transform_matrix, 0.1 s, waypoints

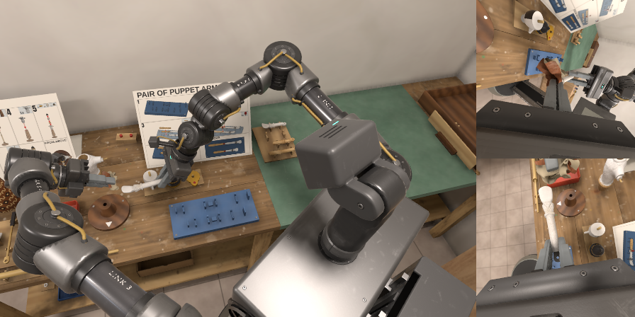R 544 32 229, 25 50 -83, 88 -47 -2, 14. L 631 145 253, -39 -73 -56, -25 -50 83, 2. Base. Camera 49 292 1047, 38 -47 -80, -73 -68 5
right matrix: 0.401 0.881 0.249 0.544 0.729 -0.472 0.495 0.032 0.554 -0.017 -0.832 0.229; gripper: 0.014
left matrix: 0.884 -0.251 -0.395 0.631 -0.468 -0.500 -0.729 0.145 -0.014 0.829 -0.559 0.253; gripper: 0.002
base: 0.000 0.000 0.000

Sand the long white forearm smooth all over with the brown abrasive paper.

right matrix: 0.401 0.879 0.258 0.542 0.726 -0.476 0.496 0.032 0.559 -0.011 -0.829 0.230; gripper: 0.000
left matrix: 0.882 -0.328 -0.339 0.627 -0.471 -0.628 -0.619 0.109 -0.010 0.706 -0.709 0.274; gripper: 0.000
